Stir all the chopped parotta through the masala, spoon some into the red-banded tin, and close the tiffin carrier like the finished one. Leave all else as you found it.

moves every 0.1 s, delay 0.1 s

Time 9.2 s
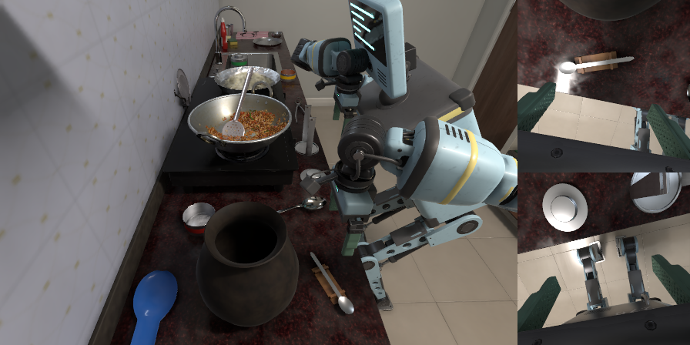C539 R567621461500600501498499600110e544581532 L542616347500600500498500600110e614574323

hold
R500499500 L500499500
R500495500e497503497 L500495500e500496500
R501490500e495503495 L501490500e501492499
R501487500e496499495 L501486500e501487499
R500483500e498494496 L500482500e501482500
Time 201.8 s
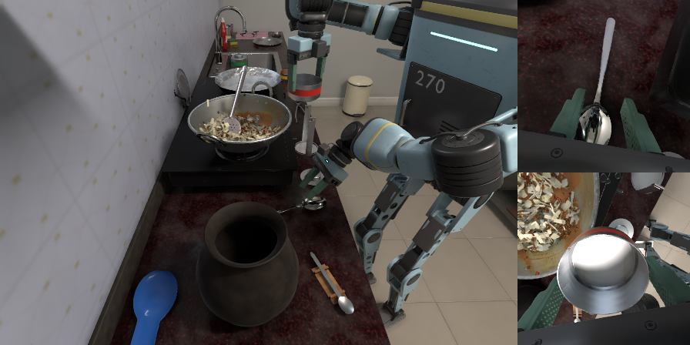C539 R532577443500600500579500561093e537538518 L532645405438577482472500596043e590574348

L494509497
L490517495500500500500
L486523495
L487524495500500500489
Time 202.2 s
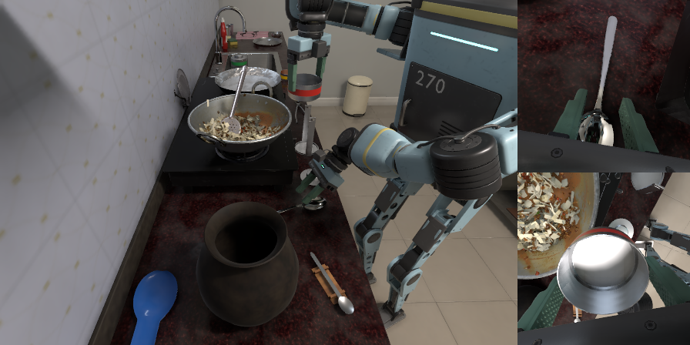C539 R532577443500600500579500561093e537538518 L529650404438577482472500596039e590576349

L492521496
L498517499500500500491
L500515500
L500512500
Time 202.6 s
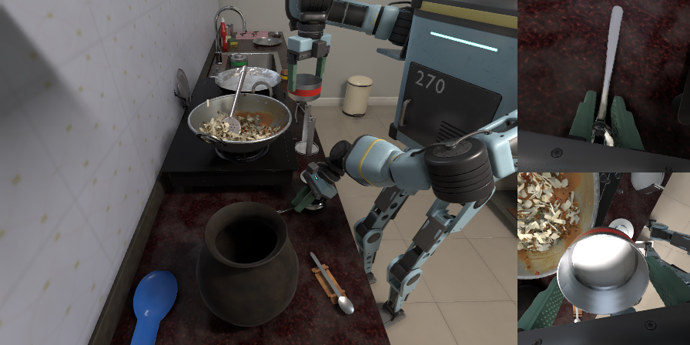C539 R532577443500600500579500561093e537538518 L526659402438577482472500596019e591581352

L500507500
hold
hold
hold
L500501500
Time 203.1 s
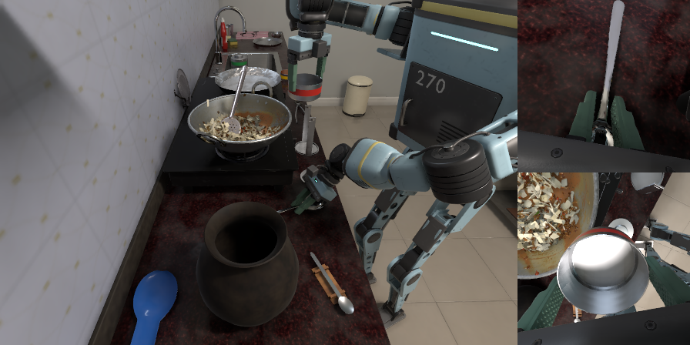C539 R532577443500600500579500561093e537538518 L526661402438576482472500596020e591582353

L500500500501500500480
hold
hold
hold
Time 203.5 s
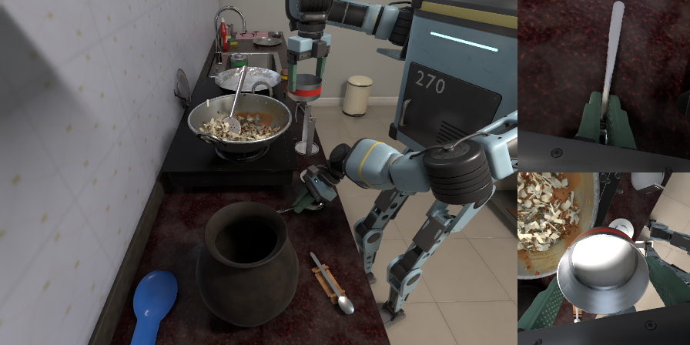C539 R532577443500600500579500561093e536538518 L526661402438576482472499596009e591582352

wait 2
L504493499
L509486499500499500500
L511484498500494500500
L514488498500489499500
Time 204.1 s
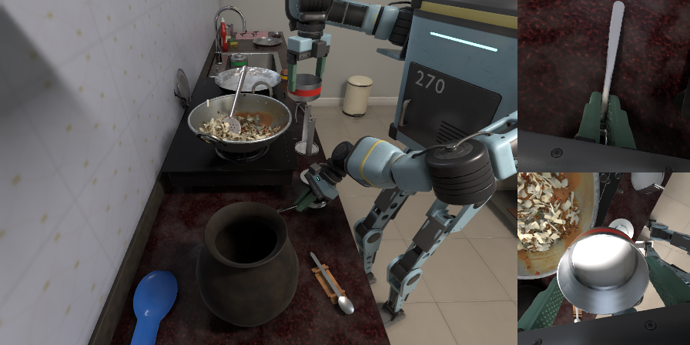C539 R532577443500600500579500561093e537538518 L528658402438576482472499596008e591581350

L515490498499484500500
L517493497499481500500
L518496497500479500500e497501514
L517497496500477500500e495499515
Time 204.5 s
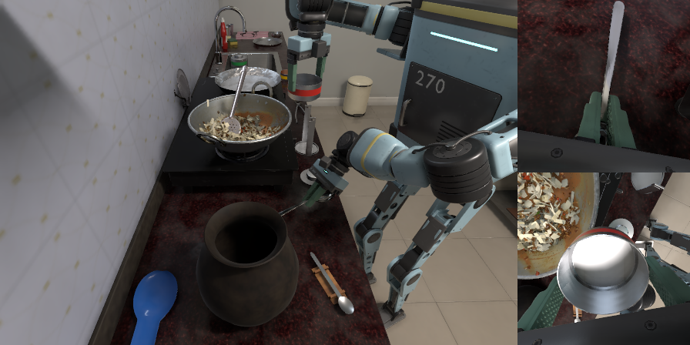C539 R532577444500600500579500561093e537538518 L535653401444577468451500587008e591581353

L515498496500477500500e496501516
L515501496500477499500e496500517
L514501497500477500500e496498517
L514503498500477500500e496498518
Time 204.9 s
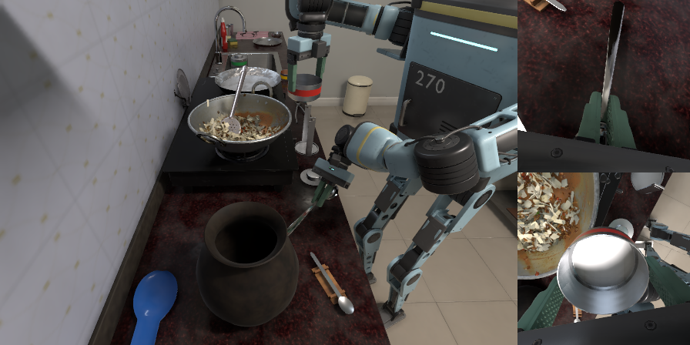C539 R532577443500600500579500561093e537538518 L542653399458577451424500565008e589581360

L514504498500478500500e498503515
L513502497500478500500
L513503498500480499500
L511503499500482500500
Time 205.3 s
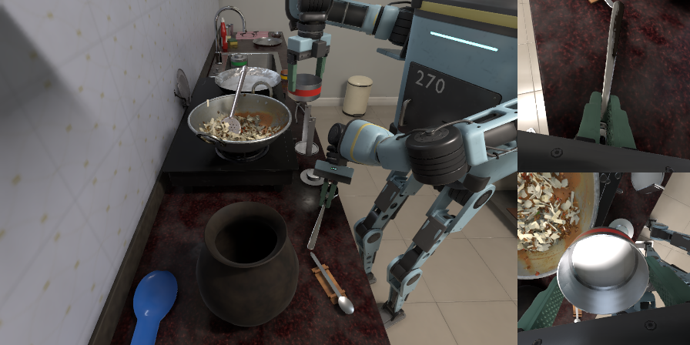C539 R532577444500600500579500561093e537538518 L548654398477577440406500535008e588583366

L508506500500486500500
L506510500500491500500
L503512500500496500500
L501513500
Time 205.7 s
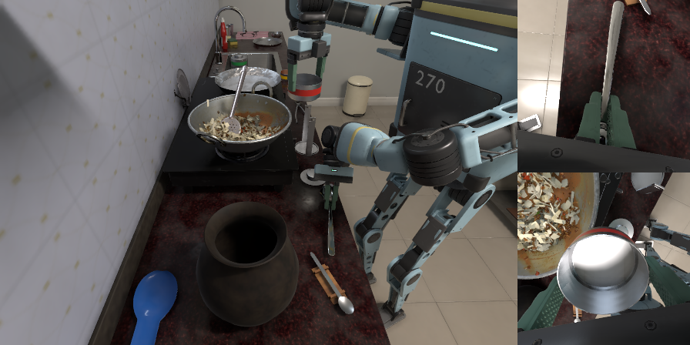C539 R532577444500600500579500561093e537538518 L552657398491577436401500513008e589586370

L500508500
L500503500
hold
L500500500
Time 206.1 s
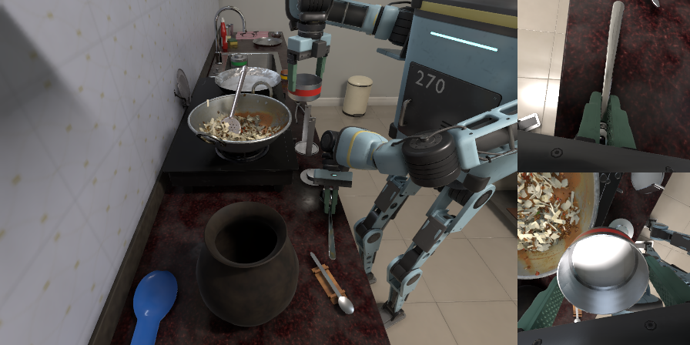C539 R532577443500600500579500561093e537538518 L552661398492577436401500513008e590588371

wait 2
L500499500500500500531
hold
L500500500
hold
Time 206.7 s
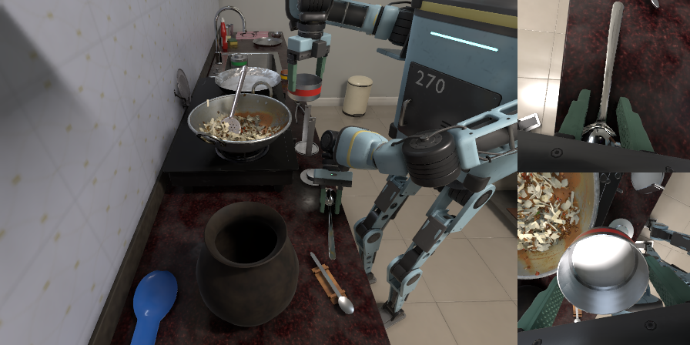C539 R532577443500600500579500561093e537538518 L552660398492577436401500513039e590588371

L500499500
L500490500
L500481499501500500500
L499475498505500500500e493479484
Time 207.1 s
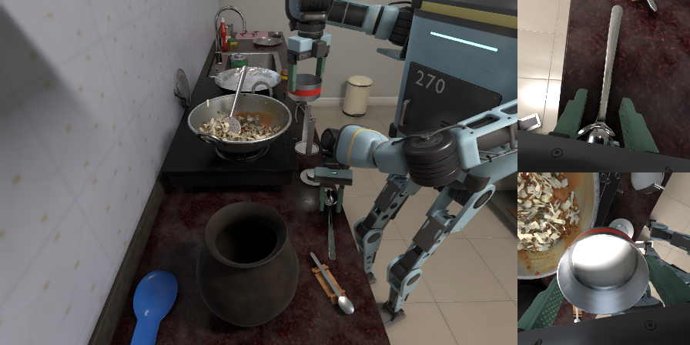C539 R532577444500600500579500561093e537538518 L552657398492577436401500513039e590587371

L499473497509500499503e491471476
L499479495516500497500e497477465
L500488493522500496503
L499488491526500496500
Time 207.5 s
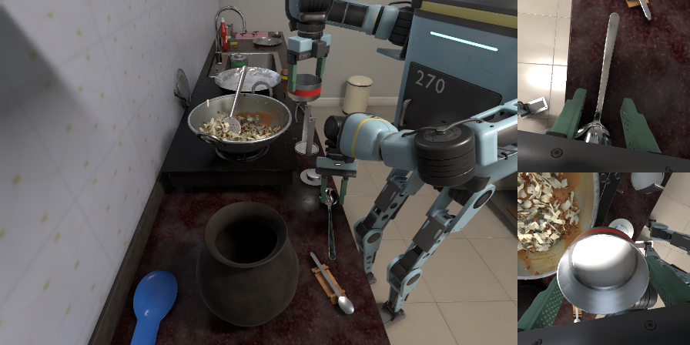C539 R532577444500600500579500561093e537538518 L552648397494588452401500513046e587578360

L500488491528500495500
L499488492529500495500
L499488493530500496504
L499490493530499496500
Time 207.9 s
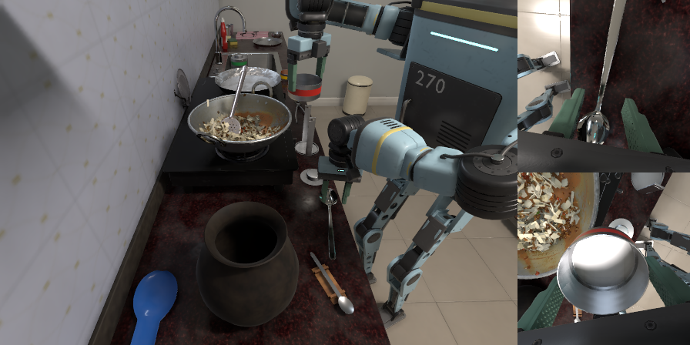C539 R532577443500600500579500561093e537538518 L552642393499600493401500513050e595576338

L499492492530499495500
L499496492529500495500
L499499492529500496500
L499500492530500496500
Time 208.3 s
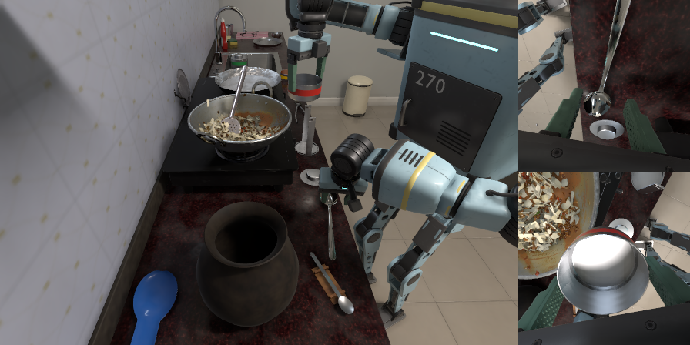C539 R532577443500600500579500561093e537538518 L551639390505592538401500512050e608581324

L499501492529500496500
L499501491529500496500
L500501492527500496500
L499500493523500497500
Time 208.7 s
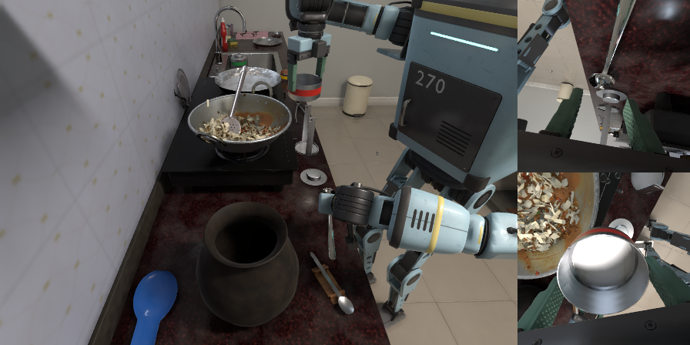C539 R532577443500600500579500561093e537538518 L551639385509567574401500512050e617590321

L499499494519500498500
L500499496513500498500
L500500498508500499500
L500500499504500500500
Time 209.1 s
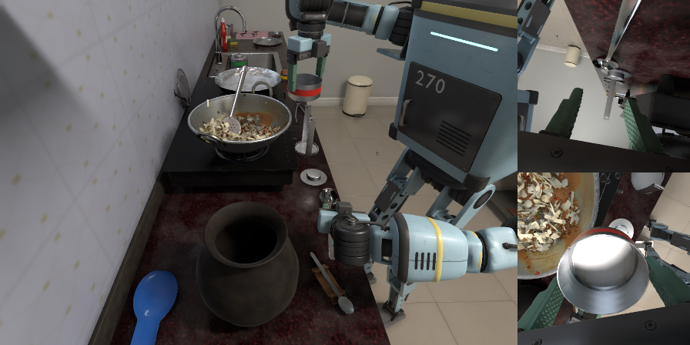C539 R532577443500600500579500561093e537538518 L550639383510545589401500512050e619596325

hold
hold
hold
L499507501499501499500
L499516501
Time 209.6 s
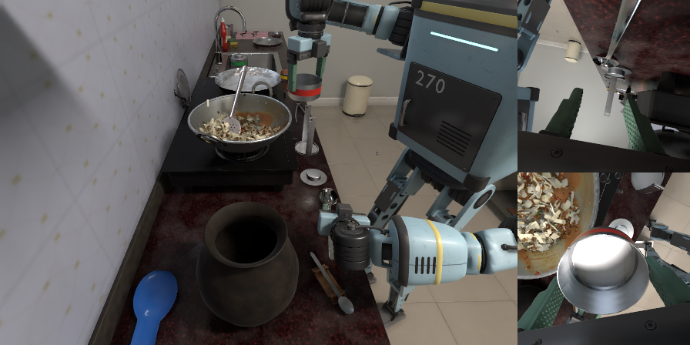C539 R532577443500600500579500561093e537538518 L551639383510543590401499512050e619597326

L499525502498500500500
L499531502497499500494
L499529502
L500524502499500501484
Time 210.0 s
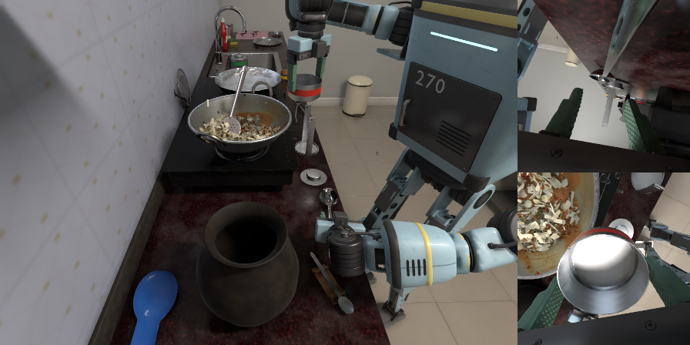C539 R532577443500600500579500561093e537538518 L550649383511546588401501512047e617600330

L500519501
L500516500499500500489
L500513500
L500512500
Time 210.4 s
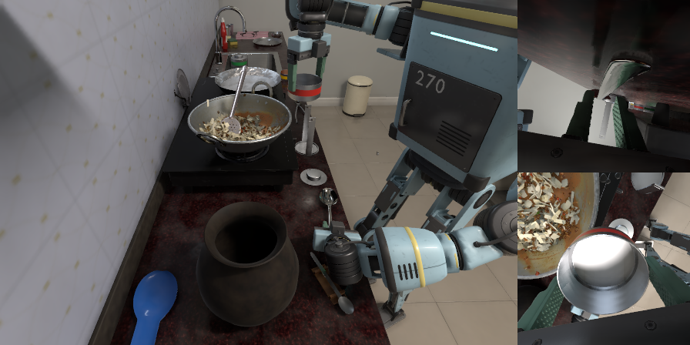C539 R532577443500600500579500561093e537538518 L550658384511547588401500512020e615602335

hold
L500504500
hold
hold
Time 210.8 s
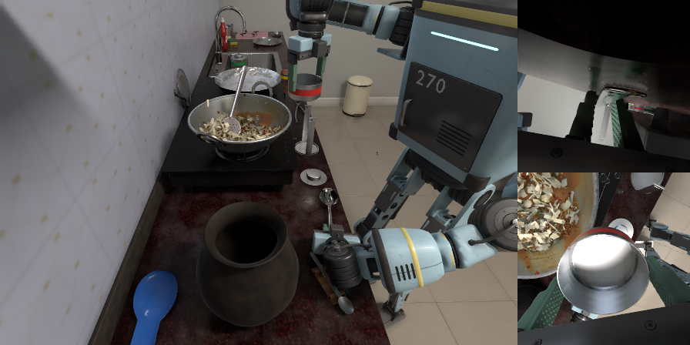C539 R532577444500600500579500561093e537538518 L550660384511546588401500512020e614602337

L500502500
L500501500499500500480
hold
hold
hold
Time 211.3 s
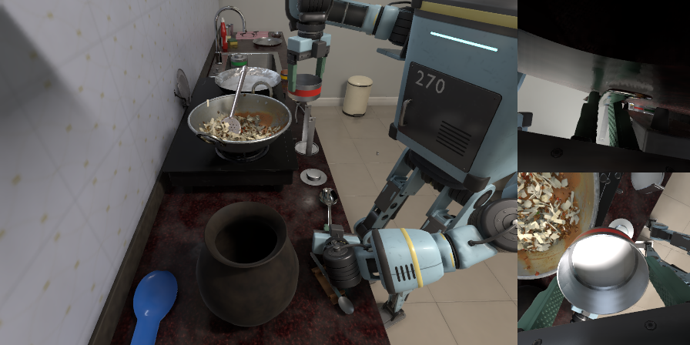C539 R532577443500600500579500561093e537538518 L550660384511546588401500512013e614602337

hold
hold
L500492500
L500481500
L499466500
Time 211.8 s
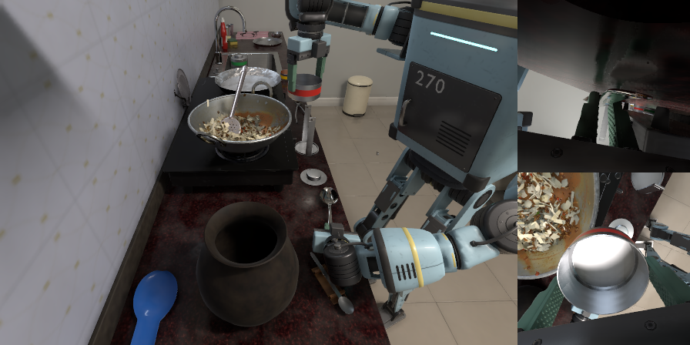C539 R532577444500600500579500561093e537538518 L550658384511547588401500512012e614602336

L500456499
L500450499
L500448500
L500447500
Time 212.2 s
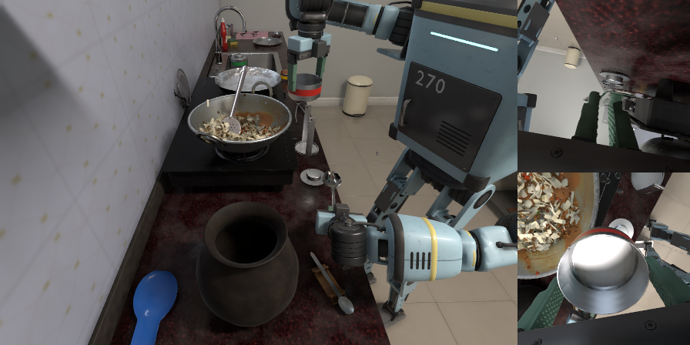C539 R532577443500600500579500561093e537538518 L550639384511547587401500512012e618597327

L500448500
L499449499
L498449498500499500500
L493451494500497500500
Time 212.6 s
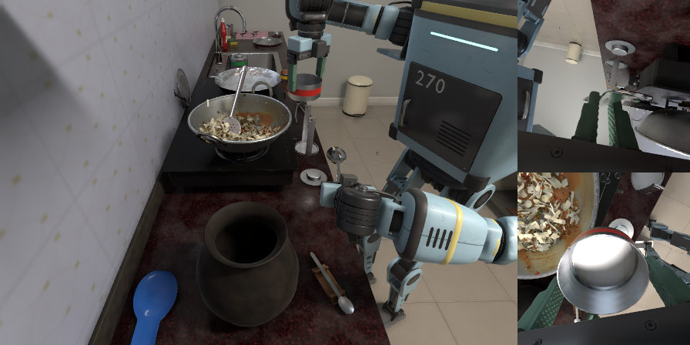C539 R532577443500600500579500561093e537538518 L549615384510547587401500512012e619590320

L486453490501495500500
L480455485501492500500e493477493
L475458482500490500500
L473459480500489500500
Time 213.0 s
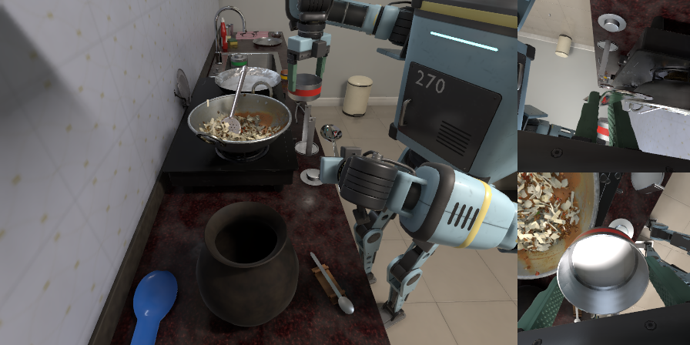C539 R532577444500600500579500561093e537538518 L543595378502547588400500502012e617580316

L473459481501489500500
L474459481500489500500
L474459481500489500500
L474461481500490500500
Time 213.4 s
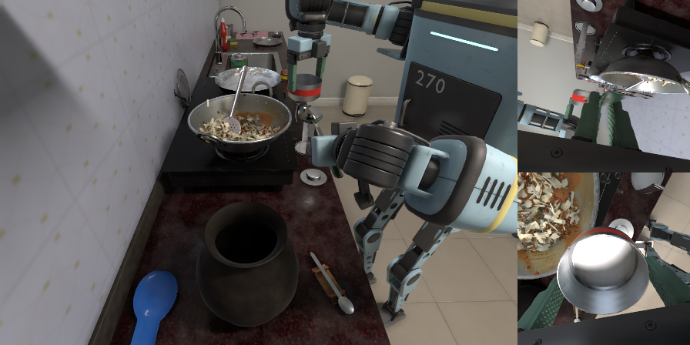C539 R532577443500600500579500561093e537538518 L531576369487547587401500485012e613570315

L477465483500491500500
L483473487500493501500
L489482491500495501500
L494491496
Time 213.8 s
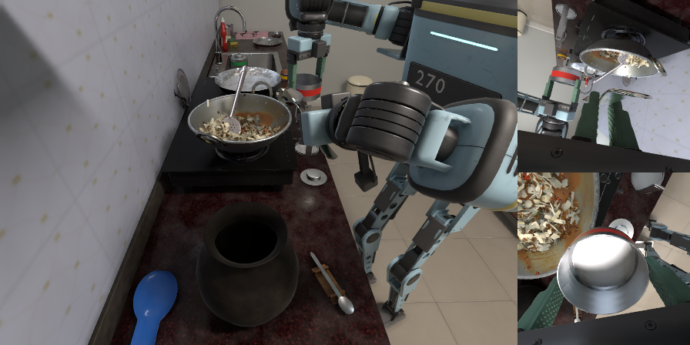C539 R532577444500600500579500561093e537538518 L522563363477547585404500474012e608561316

L498496499501499500500
hold
hold
hold
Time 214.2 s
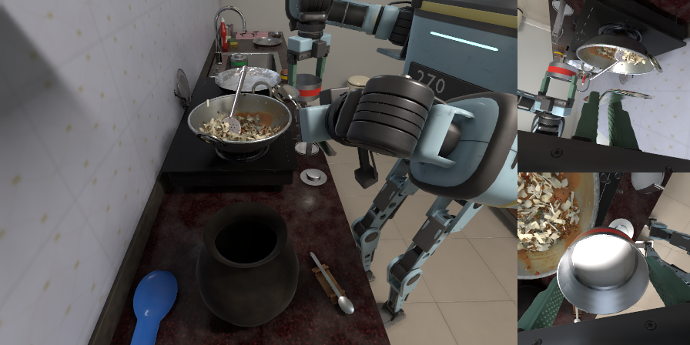C539 R532577443500600500579500561093e537538518 L521561362475547585404500472012e608559317

B500497499
B501491498
B501484496
B501478495
B501473494
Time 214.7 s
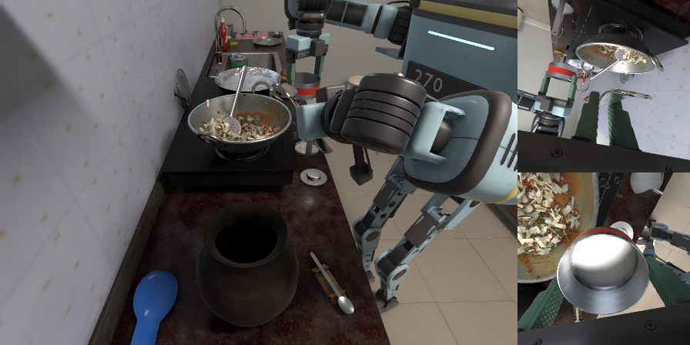C539 R530577447500600500580500560093e536538522 L520561365476547585404500473012e605559320

B502469493
L500500500 B502467493
B502467493
B501467492
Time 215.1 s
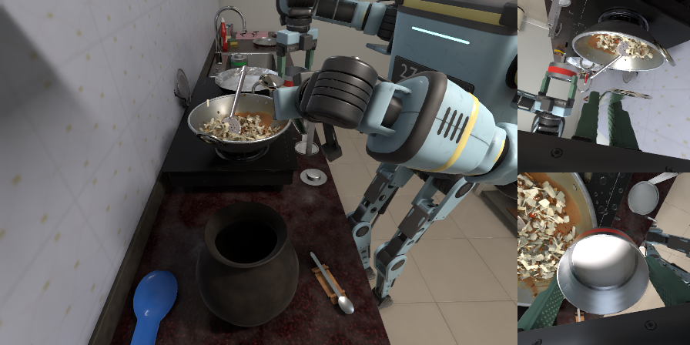C539 R525577462500600500581500559093e532538536 L512561380478547585403500475012e597559333

B501468492
B501472493
B501476495
B501481496
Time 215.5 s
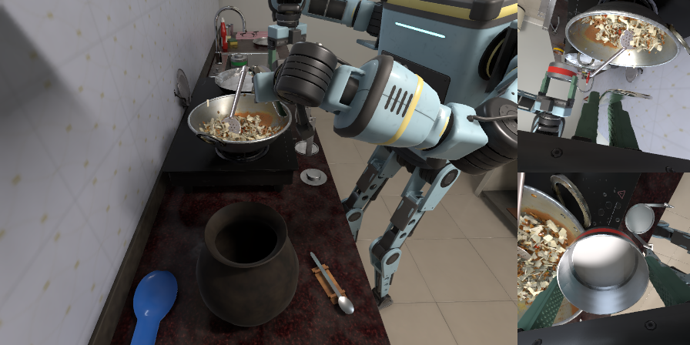C539 R519577478500600500582500557093e528538552 L505561397480547586403500477012e589560346

B501487497
hold
hold
hold
